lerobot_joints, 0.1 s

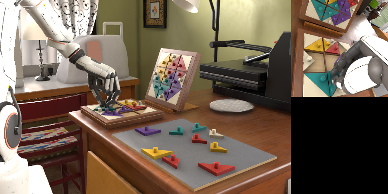R joints -62 21 97 -68 78 87, 466 437 60, 7 -2 -100, 90 -43 7, 0, tips 22 55 176, 34 74 178, 9 79 178, -14 61 80, -31 60 72. Torso joints 370. Camera 89 -664 371, 44 87 -24, 89 -45 0
{"j1.pos": -61.6, "j2.pos": 21.4, "j3.pos": 97.4, "j4.pos": -67.9, "j5.pos": 78.4, "j6.pos": 86.5, "grip.pos": 0, "thumb_x.pos": 21.5, "thumb_y.pos": 55.3, "thumb_z.pos": 176.3, "index_x.pos": 33.7, "index_y.pos": 74.0, "index_z.pos": 177.9, "middle_x.pos": 8.7, "middle_y.pos": 79.1, "middle_z.pos": 177.6, "ring_x.pos": -14.3, "ring_y.pos": 61.0, "ring_z.pos": 79.5, "little_x.pos": -31.3, "little_y.pos": 59.8, "little_z.pos": 72.1, "t1.pos": 369.9}

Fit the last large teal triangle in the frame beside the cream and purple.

{"j1.pos": -61.8, "j2.pos": 21.1, "j3.pos": 98.7, "j4.pos": -69.1, "j5.pos": 77.8, "j6.pos": 88.3, "grip.pos": 0, "thumb_x.pos": 22.4, "thumb_y.pos": 64.3, "thumb_z.pos": 173.6, "index_x.pos": 32.7, "index_y.pos": 70.5, "index_z.pos": 176.7, "middle_x.pos": 8.4, "middle_y.pos": 74.0, "middle_z.pos": 175.0, "ring_x.pos": -14.8, "ring_y.pos": 60.8, "ring_z.pos": 78.9, "little_x.pos": -30.7, "little_y.pos": 59.7, "little_z.pos": 72.1, "t1.pos": 369.9}
